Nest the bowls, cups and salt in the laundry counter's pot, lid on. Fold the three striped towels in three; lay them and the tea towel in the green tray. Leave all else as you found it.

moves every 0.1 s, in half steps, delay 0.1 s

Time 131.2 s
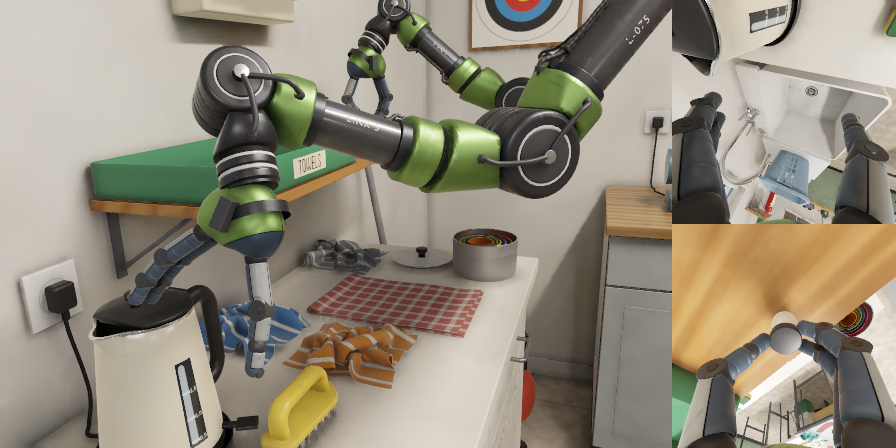C515 R521523573498600500592502540027t500478645i512522647m488522647e605521557 L466559380455588484582533453126t500575645i512426647m488426647e558525419

R600492482506500511500
R606498480504500512500
R609504480504500512500
R609510483506500511500
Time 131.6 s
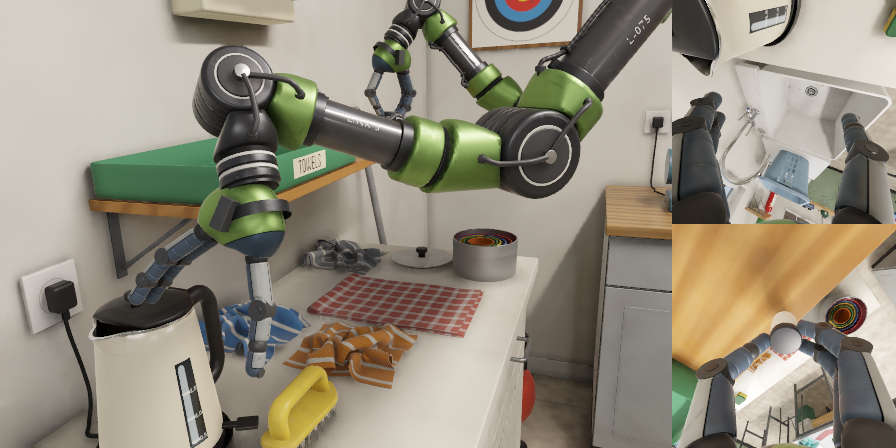C515 R534521570493600503591506540027t500478645i512522647m488522647e612528555 L466559380455588484582533453126t500575645i512426647m488426647e558525419

R607516484505500509500
R607524487503500508500
R604530489502500506500
R596544496501500502500
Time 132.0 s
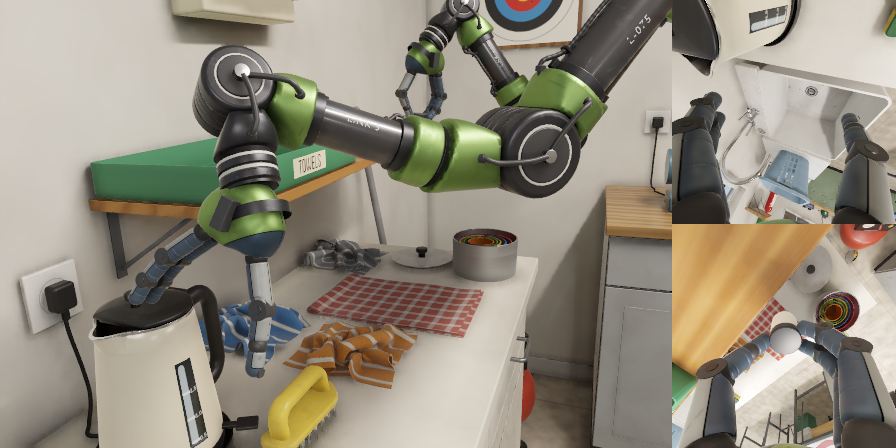C515 R552524567486599506591510541027t500478645i512522647m488522647e628539550 L466559380455588484582533453126t500575645i512426647m488426647e558525419

R584560500
R573574506498500494500
R566584509497500492500
R560588511495500491500
